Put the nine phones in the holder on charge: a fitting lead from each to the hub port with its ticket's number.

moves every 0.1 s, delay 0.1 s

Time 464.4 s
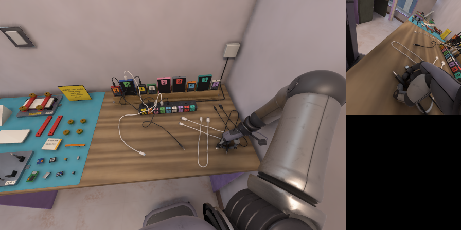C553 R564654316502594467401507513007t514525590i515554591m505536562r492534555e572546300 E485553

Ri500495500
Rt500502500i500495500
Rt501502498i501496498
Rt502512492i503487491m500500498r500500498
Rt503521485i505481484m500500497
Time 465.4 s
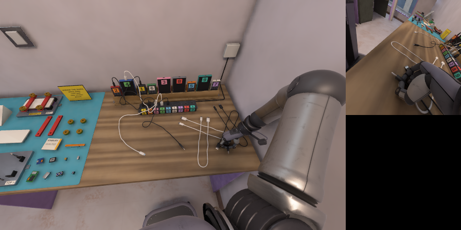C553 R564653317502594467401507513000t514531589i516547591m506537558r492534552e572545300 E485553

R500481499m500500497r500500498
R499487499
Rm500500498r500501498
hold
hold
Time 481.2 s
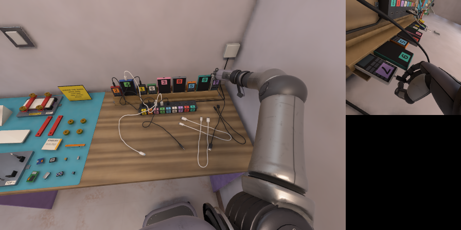C553 R561615407505545589400495508001t515532591i515554592m506536562r492533556e563555307 E485553

Rt500503500
Rt500503500
Rt500503500
Rt500500499i500498499
Rt500504496i501493497m500500499r500501498
Rt501507495i502490496m500500497r500500497
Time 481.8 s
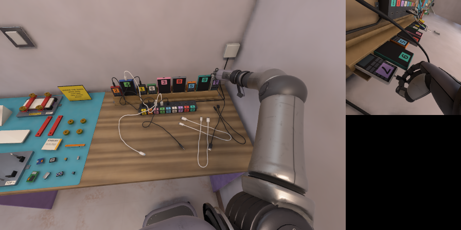C553 R561615407505545589400495508000t515535591i515554592m506536562r492533555e563555307 E485553

Rt500505497i501494498
R498500500m500500497r500500498
R498502500m500500497r500500498
R498504500r500500498
R499506500t501505497i501494497m500500497r500500498
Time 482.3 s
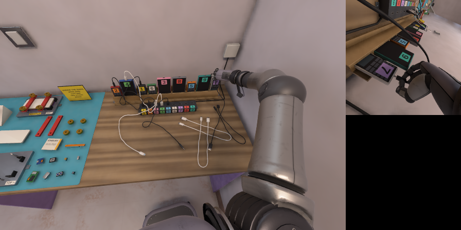C553 R561615407505545589401495508000t515535590i515552591m506536558r492534552e563555307 E485553

R499508500t501507496i501493497r500500498
R499510500t501508495i501492496m500500497r500500498
R499512500t502510494i502490495m500501498r500501498
R500513500t502511493
R500515500t502512493i502488494m500501499r500501499
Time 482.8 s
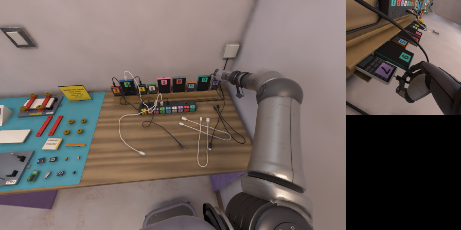C553 R561616408504545589401493508000t515535590i515552591m506537554r492534548e563558309 E485553

R500517500r500501499
hold
R500517501r500501499
hold
hold
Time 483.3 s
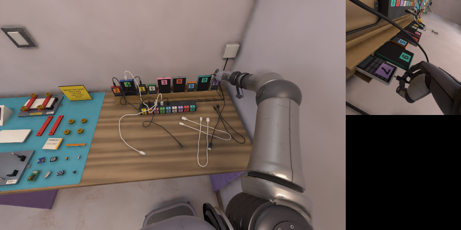C553 R561616408504545589401491508000t514535590i515552591m506537553r492536547e563559310 E485553

hold
R499511501t503513492i503487493
R500507500t503514491
R500502500i503486492
R500499499
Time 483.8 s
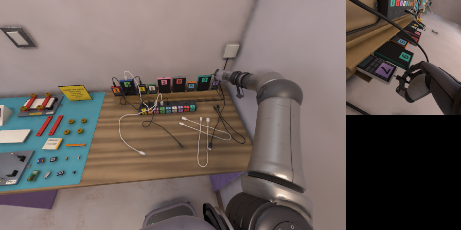C553 R561615408504545589401491508000t515535590i516552591m506537553r492536547e563558309 E485553

R500498499
hold
hold
hold
R500499499501501499500t502512492i503487493
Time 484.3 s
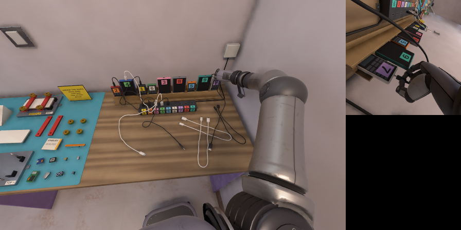C553 R561615407505546589401494508000t515535590i515552591m506537553r492536547e564555307 E485553

R502499500500502499500t501508495i502491496
R502503499t501509494i501490495
R501507499t501511493i500488494
R500508499t502513491i502486492
R499508499t502511493i502488494
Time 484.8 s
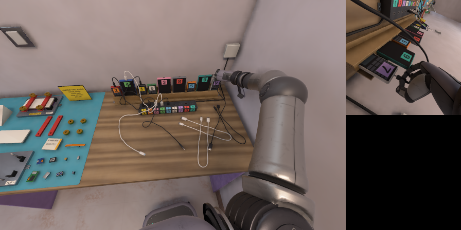C553 R562616407507546589401495510000t515535590i515552591m506537553r492536547e564556307 E485553

R499507500i502489494r500501500
R499507500t501508495i502491496
Rt501510493i502489494
Rt501509494i502490495
Rt502511493i502488493
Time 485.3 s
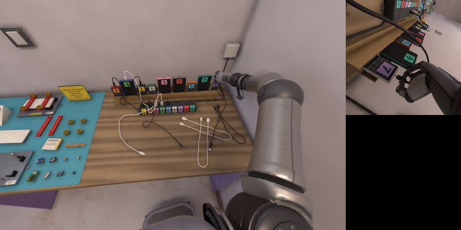C553 R562618407506545589401495510000t515535589i516552591m506537553r492537547e564558308 E485553

Rt502513492i502486492
Rt502515490i502484491
Rt503517488i503483489
Rt504520485i505480486
Rt504522483i505478484
R499502499
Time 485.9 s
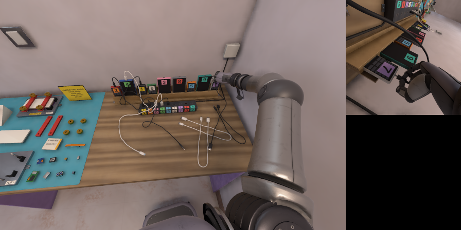C553 R562619407507545589401495510000t515536589i515552591m506537553r492537547e564558308 E485553

R499503499500501501500t504522482
R499505499500502502500
R500507500500503503500
R500508500500503503500
R500510500500503503500e498507502
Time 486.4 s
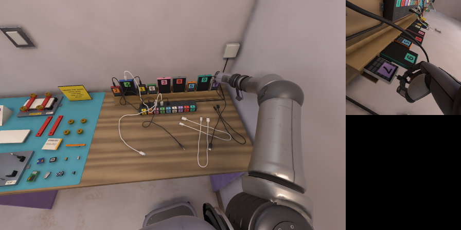C553 R562619407507545589401491512000t513536589i515552591m506537553r492537547e564559308 E485553

R500511500500503503500
R500512500499503502500
R500512501499502502500
hold
hold
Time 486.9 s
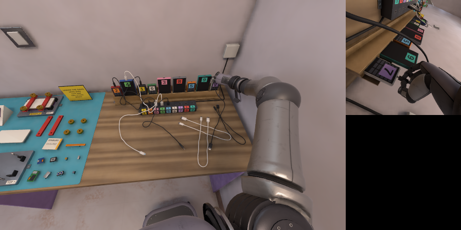C553 R562621408507544589402486515000t511537589i515552591m506537553r492537547e564561309 E485553

hold
R500503500
R499498499t508519485i505478485
R499497499t507513491i504483490m500500502r500499502
R499497499500501499500t504500498i501493497m500499506r500499504
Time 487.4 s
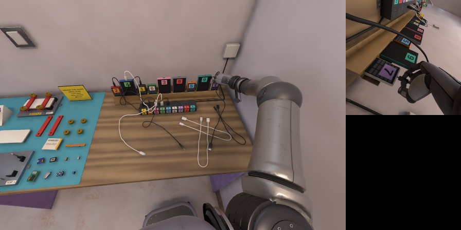C553 R562620407507545589402487515000t511537589i515552591m506537553r492537547e564560308 E485553

Rt503490501i500501500m500499507r500497506
Rt503489501i500502500m500500505r500499505
Rt502490502m500500504r500499505
Rt500496501r500500505
Ri500501500r500499504
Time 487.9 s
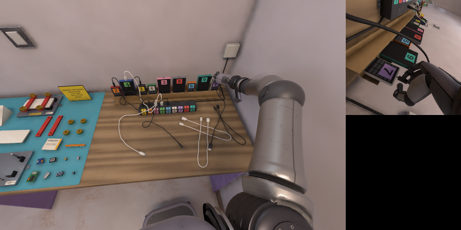C553 R562620406508545589402487515008t515525591i515554592m506536562r492534555e564558307 E485553

R498498500
R498495501500499497500t500501500
R498491501499496495500
R497488502499495494500
R497486502500495494500i499500500r500501500
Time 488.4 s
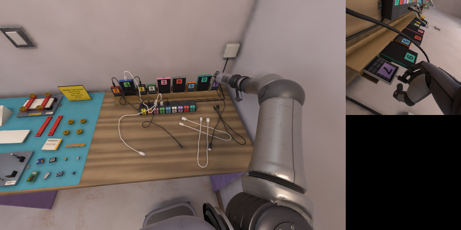C553 R562619407507545589401492512007t515526591i515554592m506536562r492533557e564557307 E485553

R496485502500496496500r500501499
R495484501i500499500
R496490500r500500499
Rr500500499
R500498499
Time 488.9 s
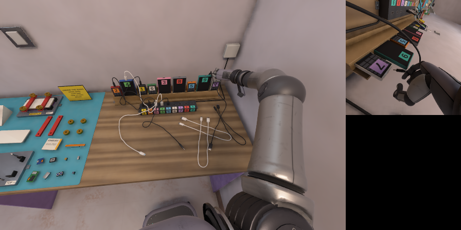C553 R561614407505545589400495508006t515526591i515553592m506536562r492534556e563555307 E485553

hold
hold
hold
hold
hold
